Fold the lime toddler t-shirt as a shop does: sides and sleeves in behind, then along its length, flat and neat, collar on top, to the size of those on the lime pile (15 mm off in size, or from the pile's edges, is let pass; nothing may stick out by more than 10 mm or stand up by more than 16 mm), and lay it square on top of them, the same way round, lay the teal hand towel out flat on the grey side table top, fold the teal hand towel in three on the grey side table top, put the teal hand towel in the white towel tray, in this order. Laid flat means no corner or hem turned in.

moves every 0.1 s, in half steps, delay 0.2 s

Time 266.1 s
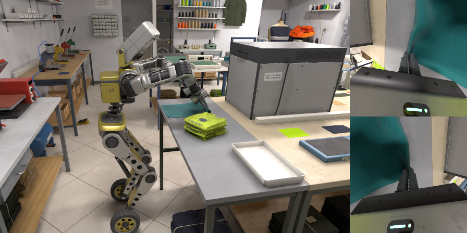C521 R558636630554583513581445518004e513559560 L548636677555583511419556482004e475575726

R518516503495502517500 L517516505497498518500
R515512503495500525500 L515512506495500525500e518502475
R513510503493500529500 L513510503494500528500e522502469
R513508503493500529500 L511508501496500529500e521504465
R508506501496500527500e506522526 L507508502494500528500
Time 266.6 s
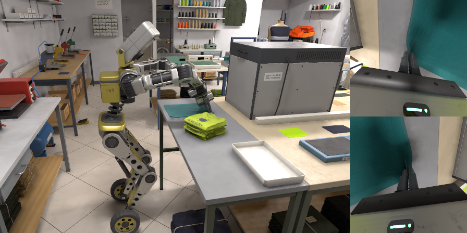C521 R564642632540591509589459520004e516564566 L554642679540591509411541480004e479578721

R503506500496500524500 L504504502493500523500
R501502502497500515500 L501502502495500517500
R501504502498500510500 L501504502498500510500
hold
L500502500
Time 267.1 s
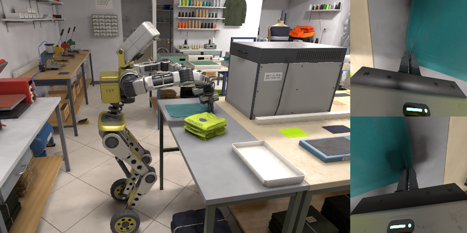C521 R566643632519598505596480521004e517569572 L555643679519598504404519478004e484579713

hold
hold
R499494498500500497500 L500496500502500496500
R499488498501500492500 L497488500502500490500
R496478498502500483500 L497478500505500483500
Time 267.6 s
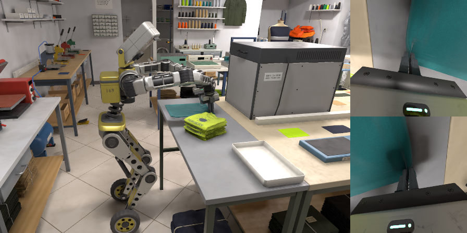C521 R566643632518598504596482521004e517570573 L556643679518598504404518478004e484580713

R494468499505500478500 L496468501505500478500
R493464498505498475500 L493464498507500477500
R493464498505498475500 L493464498505500475500
R493464498505500475500 L493466498505500475500
R492466499505500475500e485462484 L494466499505500475500
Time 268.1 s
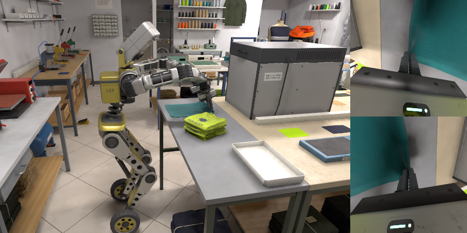C521 R565635632537592508590462521004e515561565 L554635678538592509410539480004e479574720

R493474501505500481500 L496472498505500481500
R497484500503500487500 L496482498503500487500
R502492499502500493500 L500492500502500493500
hold
R500500500
